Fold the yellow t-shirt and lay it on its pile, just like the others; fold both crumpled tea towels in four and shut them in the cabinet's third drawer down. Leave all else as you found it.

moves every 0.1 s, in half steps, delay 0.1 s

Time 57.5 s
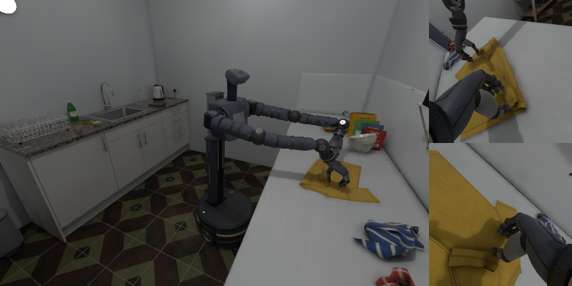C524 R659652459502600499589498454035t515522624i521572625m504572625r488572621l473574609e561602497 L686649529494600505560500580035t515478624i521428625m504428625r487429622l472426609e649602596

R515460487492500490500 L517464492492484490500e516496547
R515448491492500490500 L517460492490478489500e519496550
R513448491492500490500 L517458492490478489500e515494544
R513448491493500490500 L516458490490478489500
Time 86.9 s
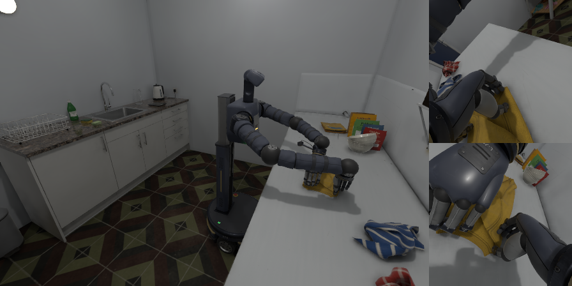C524 R651654446501600502558498581030t515524624i521569625m504570625r488570622l472572609e565604448 L624654465499600498558502581030t515475624i521431626m504431625r488430621l472429609e640605563

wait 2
L500500500
R499502502 L500504500
R499506502 L500508500
R500510500 L500510500
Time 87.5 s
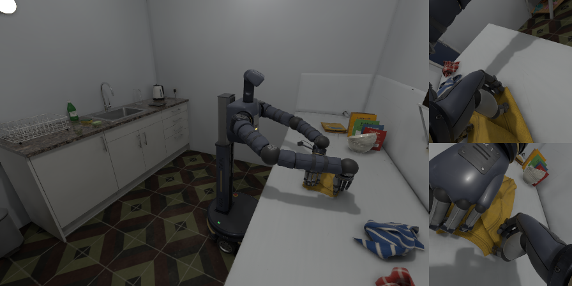C524 R651654446501600502558498581030t515524624i521569625m504570625r488570622l472572609e565604448 L624654465499600498558502581030t515475624i521431626m504431625r488430621l472429609e639605562

R500510500 L500510500
R500508500 L499510502
R500510500 L499508502
hold
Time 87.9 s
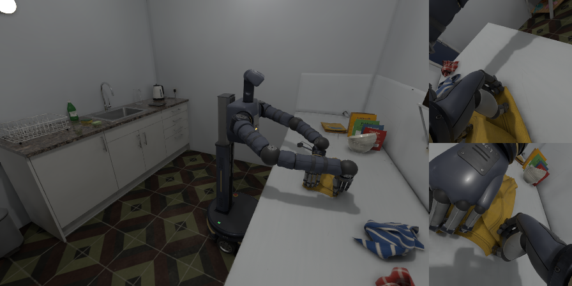C524 R651656446502600502558497581030t515524624i521569625m504569625r488570622l472572609e565605448 L624656465499600498558503581030t514475624i521431626m504431625r488430621l472429609e639606562

Lt501501501
hold
Lt502501501
L503508499
Rt500505500i500497501m500498501r500496500l500496500 Lt502496500i500505499m500504500r500503500l500504500
R502508501m500497501r500495500l500495500 L502508501t501495500i500506500m500505500r500504500l500505500
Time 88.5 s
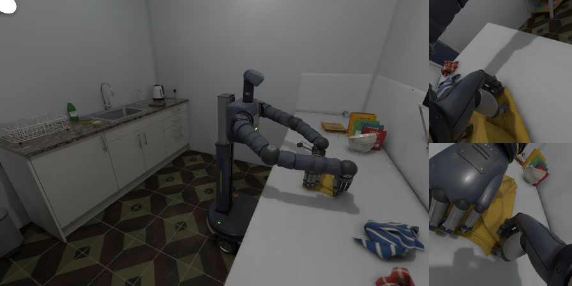C524 R651656446502600502558497581028t515525624i521568625m504568625r488569622l472571609e565605448 L624656465499600498558502581029t514475624i521432626m504431625r488431621l472429609e639606562

R503508503t500505500i500495500m500496501r500495500l500495500 L503508503l500505500
R505510504t500505500i500494500m500496501r500495500l500495500 L505508504t501495500i500504500m500505500r500504500l500506500
R505510504i500494500m500496501r500495500l500495500 L505508502t501496500i500506500m500505500r500504500l500506500
R505510504t500505500i500495500m500496501r500495500l500495500 L504508502t501496500i500506500m500505500r500504500l500506500
